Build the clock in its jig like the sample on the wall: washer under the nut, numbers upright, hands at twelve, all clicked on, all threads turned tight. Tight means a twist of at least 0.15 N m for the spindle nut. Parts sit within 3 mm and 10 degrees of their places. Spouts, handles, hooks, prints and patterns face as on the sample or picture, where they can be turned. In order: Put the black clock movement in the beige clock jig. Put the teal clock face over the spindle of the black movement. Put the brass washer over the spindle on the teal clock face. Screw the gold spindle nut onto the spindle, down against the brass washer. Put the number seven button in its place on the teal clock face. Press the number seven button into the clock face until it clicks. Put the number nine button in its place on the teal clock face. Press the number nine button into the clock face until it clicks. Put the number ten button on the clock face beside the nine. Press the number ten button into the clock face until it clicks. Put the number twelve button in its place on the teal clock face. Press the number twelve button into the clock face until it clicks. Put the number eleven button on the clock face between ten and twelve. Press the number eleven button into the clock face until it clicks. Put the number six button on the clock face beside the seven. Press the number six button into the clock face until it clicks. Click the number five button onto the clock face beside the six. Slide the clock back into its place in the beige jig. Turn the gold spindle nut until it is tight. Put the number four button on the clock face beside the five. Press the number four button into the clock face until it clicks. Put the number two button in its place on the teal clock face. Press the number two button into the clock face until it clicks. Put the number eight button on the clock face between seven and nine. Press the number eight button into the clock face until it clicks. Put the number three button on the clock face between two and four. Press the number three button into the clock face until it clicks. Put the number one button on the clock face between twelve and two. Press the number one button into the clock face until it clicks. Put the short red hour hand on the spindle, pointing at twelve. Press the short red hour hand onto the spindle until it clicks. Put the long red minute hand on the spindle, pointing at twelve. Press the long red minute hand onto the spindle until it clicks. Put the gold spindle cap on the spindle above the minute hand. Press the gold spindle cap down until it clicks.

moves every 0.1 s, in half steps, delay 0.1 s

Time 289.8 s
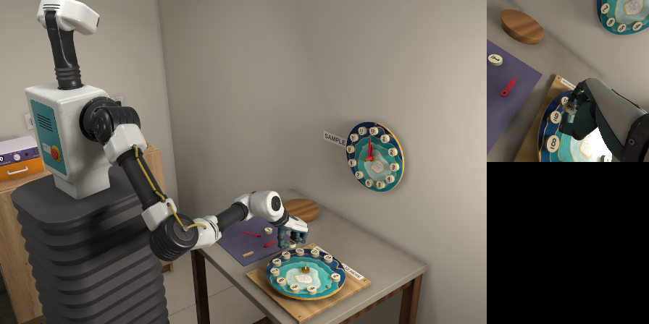C524 R535709557500600501593500537012t517527607i517564608m506545563r490543556l478542551e453653493

R539492426498584499500
R539496426498584501500
R539498426498584501500
R540498424498584501500
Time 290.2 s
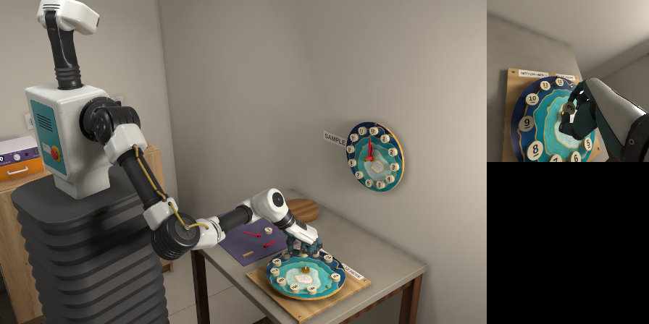C524 R543708542500600501598500482012t517527607i517564608m506545563r490543556l478542551e455653495

R537498426498584499500
R537500428499582502500
R534502431499578502500
R531504440499568502500
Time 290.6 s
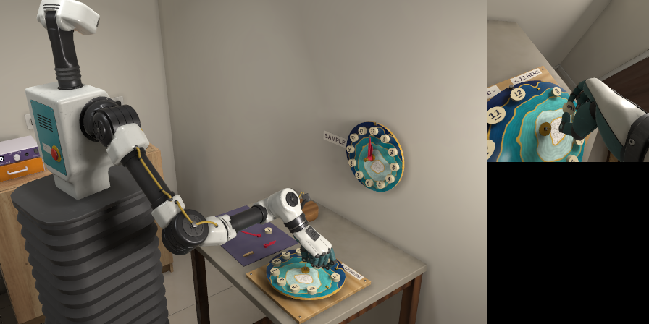C524 R551708527500600501574500433012t517527607i517564608m506545563r490543556l478542551e461655504

R519512458498550501500
R510520476498532501500
R501516490498516499500
R499504498t500507497i502490495
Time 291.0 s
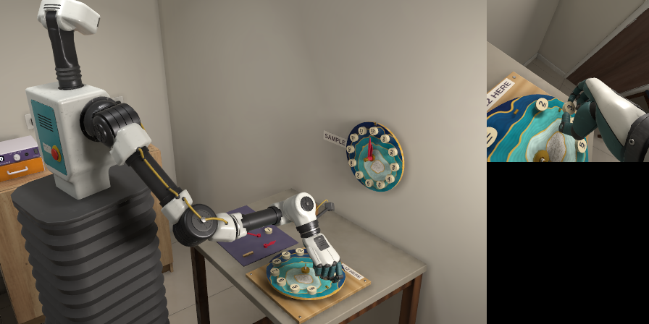C524 R555711520500600500555500416012t517527607i517564608m506545563r490543556l478542551e464656512

Rt500504498i502493497m500500499
hold
hold
R502508501500502500500
